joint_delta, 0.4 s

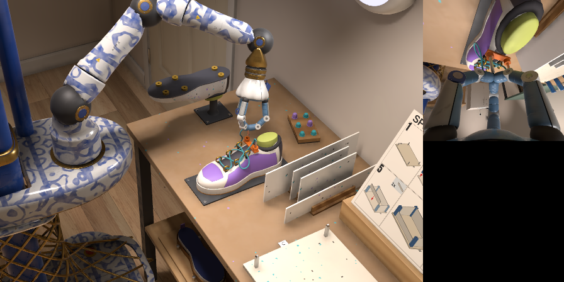R joints -20 49 -60 80 15 77 52, 502 -219 156, -29 -35 -89, 10 -94 33, 0, tips 0 -8 134, 7 4 134, -7 5 134. Torso joints 467. Base. Camera -218 -1453 1313, 34 69 -65, 90 -43 2

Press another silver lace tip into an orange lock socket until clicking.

R529458525540543461464501t500505497i495496496m505496496 B500500500
